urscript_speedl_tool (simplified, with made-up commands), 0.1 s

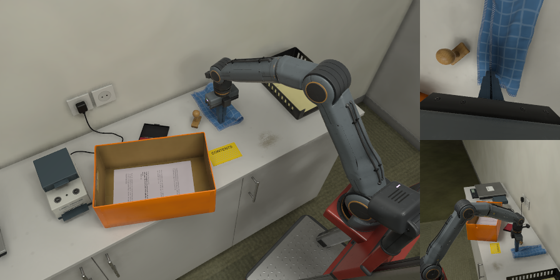R 59 1156 985, 1 100 0, 87 -1 49, 2. Camera 1174, 1 80 60, 100 -1 0

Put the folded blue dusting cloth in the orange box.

speedl(in_tool([0.000, 0.000, 0.000, 0.00, 0.00, 0.00]), a=5)
rq_move(247)
